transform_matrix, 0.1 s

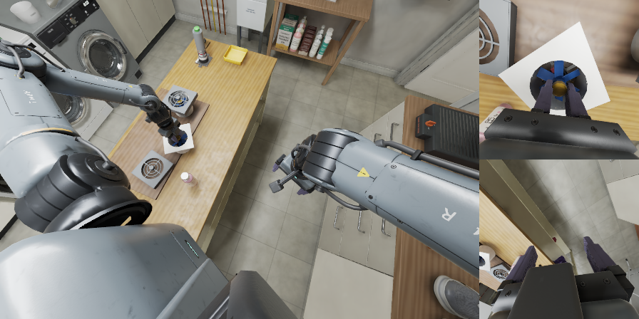R 392 11 349, 0 0 -100, 0 -100 0, 94. L 238 553 100, 0 -1 -100, 94 34 0, 28. Base. Camera 198 39 854, 24 24 -94, 72 -70 0
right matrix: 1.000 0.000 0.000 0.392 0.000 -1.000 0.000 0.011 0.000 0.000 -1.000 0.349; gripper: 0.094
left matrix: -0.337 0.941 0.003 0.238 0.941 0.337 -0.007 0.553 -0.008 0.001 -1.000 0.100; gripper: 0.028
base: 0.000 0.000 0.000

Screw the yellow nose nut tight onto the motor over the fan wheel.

right matrix: 1.000 0.000 0.000 0.392 0.000 -1.000 0.000 0.011 0.000 0.000 -1.000 0.350
left matrix: -0.338 0.941 0.002 0.238 0.941 0.338 -0.004 0.553 -0.004 0.000 -1.000 0.095; gripper: 0.000
